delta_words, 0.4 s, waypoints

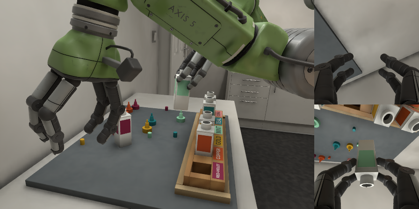R 82 132 649, -57 82 -5, 1 -5 -100, 37, tips 18 -26 146, 18 27 147, -18 27 146, -18 -27 146. L -120 147 307, -24 97 -2, -63 -18 -76, 55, tips 18 36 147, 18 -36 147, -18 -36 147, -18 35 147. Base. Camera 355, 0 31 95, 100 -2 0

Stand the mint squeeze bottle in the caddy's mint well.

R right 87 down 5 away 28 tipnear 3 cw 12 tipleft 3 close 15t500509497i500486496m500486496r500513496 L right 0 tipaway 0t500500500i500499500m500500500r500500500 B500500500
